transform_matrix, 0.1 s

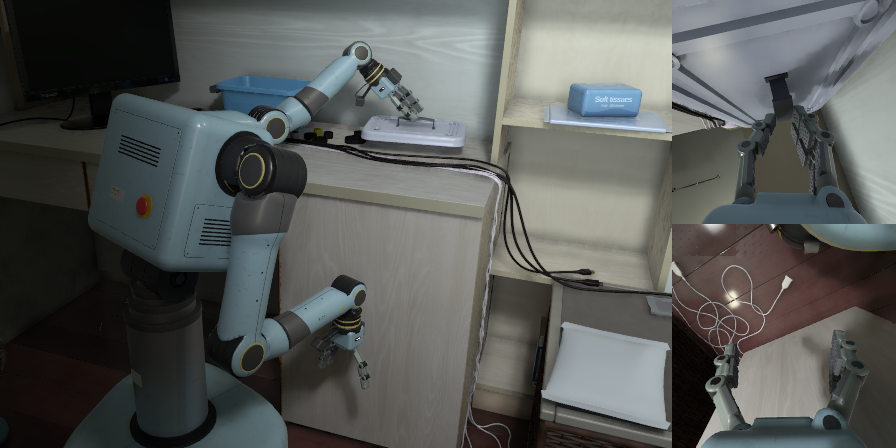R 331 -237 333, 0 0 -100, 0 100 0, 104. L 819 -39 865, 49 -54 -68, 86 42 29, 22. Camera -632 -1084 1260, 68 63 -38, 68 -73 2
right matrix: -1.000 0.000 -0.003 0.331 0.000 1.000 0.000 -0.237 0.003 0.000 -1.000 0.333; gripper: 0.104
left matrix: -0.133 0.860 0.493 0.819 0.726 0.423 -0.542 -0.039 -0.674 0.286 -0.681 0.865; gripper: 0.022

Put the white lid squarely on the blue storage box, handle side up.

left matrix: -0.120 0.868 0.481 0.808 0.728 0.406 -0.552 -0.036 -0.675 0.284 -0.681 0.873; gripper: 0.000
